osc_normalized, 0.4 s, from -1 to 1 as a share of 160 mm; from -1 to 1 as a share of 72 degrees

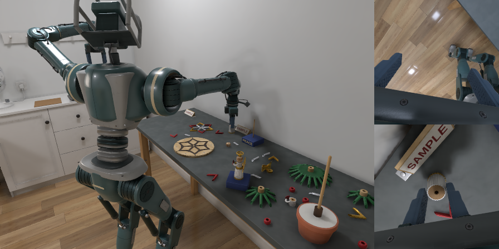R 604 -304 50, 1 0 -100, -89 -45 -1, 33. L 338 441 412, 0 0 -100, 0 -100 0, 110. Base. Camera -682 -693 594, 82 44 -37, 46 -89 -3

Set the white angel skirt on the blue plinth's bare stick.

[-0.001, 0.001, -0.001, 0.000, 0.000, 0.000, 0.49, 0.000, 0.000, 0.000, 0.000, 0.000, 0.000, -1.00, 0.000, 0.000, 0.000]
